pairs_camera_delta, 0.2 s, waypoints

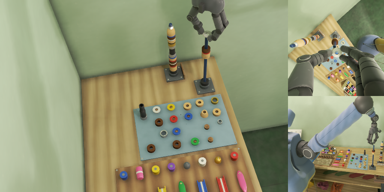R 220 -225 1259, 11 60 79, 82 39 -41, 22, tips 0 -22 175, 15 22 177, -15 21 177. Base. Camera 1220, -11 -59 -80

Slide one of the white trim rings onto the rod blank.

position x=+0 y=-9 z=+10 rotation rx=+0.8 ry=-0.2 rz=+0.0 grip=-14 thumb thumb_x=+0 thumb_y=+8 thumb_z=-3 index index_x=+0 index_y=-6 index_z=-2 middle middle_x=+0 middle_y=-6 middle_z=-2 | base forward=+0 left=+0 turn_left=+0.0
